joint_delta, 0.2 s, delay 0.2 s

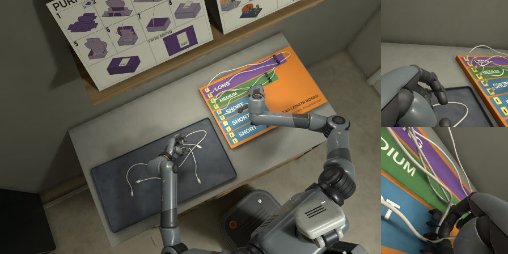R joints 31 58 -48 100 21 -90 71, 577 -374 26, -21 -31 -93, 84 -54 -1, 0, tips 18 38 108, 24 51 109, 6 45 63, -14 42 56. L joints 37 49 -35 97 90 -55 34, 599 78 114, -35 -68 -64, -93 32 18, 9, tips 17 -28 107, 26 -65 109, 6 -44 75, -13 -40 67. Torso joints 649. Base. Camera 286 218 1508, 25 -14 -96, -63 -77 -5

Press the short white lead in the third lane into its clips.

R491509499523499491511500t500506497i500495497m500500501r500500500 L500500500500500500501500t500500500i500500500m500500500r500500500 B500500500
